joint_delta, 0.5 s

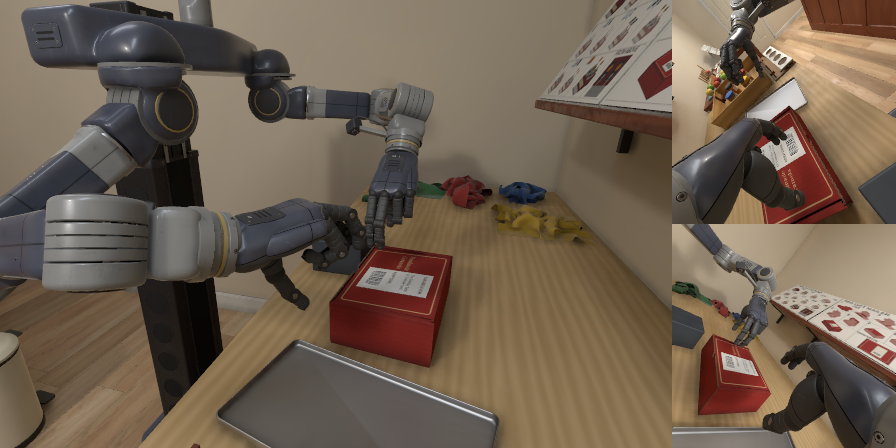R joints -75 -58 103 96 128 -74 -70, 401 -335 178, 38 49 -79, 48 62 62, 79, tips 15 0 124, 24 94 126, 6 94 125, -10 40 66, -22 39 60. L joints 14 87 -86 84 102 -63 -30, 430 -88 139, 1 5 -100, 10 99 5, 80, tips 15 0 124, 24 -94 125, 6 -95 126, -10 -40 66, -22 -39 60. Torso joints 531. Base. Camera 525 -714 378, -27 90 -34, 96 28 -1

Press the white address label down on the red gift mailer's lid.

R493485531500478476535499t500500500i500500500m500500500r500500500l500500499 L762451567634523544499499t500500500i500500500m500500500r500501500l500499500 B500500500
